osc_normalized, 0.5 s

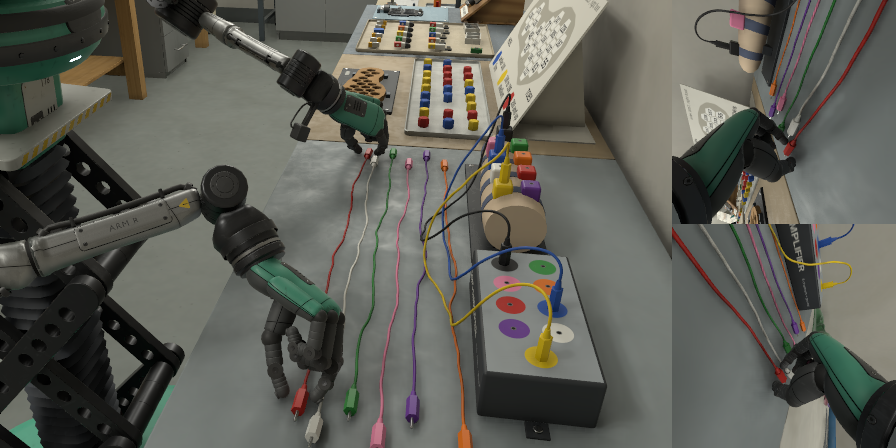R 451 -303 14, -1 -58 -81, 100 -2 0, 12, tips 15 28 124, 15 65 125, 6 44 75, -10 40 66, -21 39 59. L 460 347 14, 6 57 -82, -100 9 -1, 12, tips 14 -28 124, 15 -65 126, 6 -44 74, -10 -40 66, -21 -39 60. Base. Camera 555 -814 508, -12 86 -49, 99 14 1

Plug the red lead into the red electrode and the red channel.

[0.000, 0.000, 0.000, 0.000, 0.000, 0.000, 0.98, -0.001, 0.050, 0.006, 0.008, -0.059, 0.002, 0.000, 0.000, 0.000, 0.000, 0.000, 0.000, 0.000, 0.000, 0.000, 0.000, 0.000, 0.000, 0.000, 0.000, 0.000, 1.00, -0.003, -0.062, 0.006, 0.009, 0.062, 0.002, 0.000, 0.000, 0.000, 0.000, 0.000, 0.000, 0.000, 0.000, 0.000, 0.000, 0.000, 0.000]
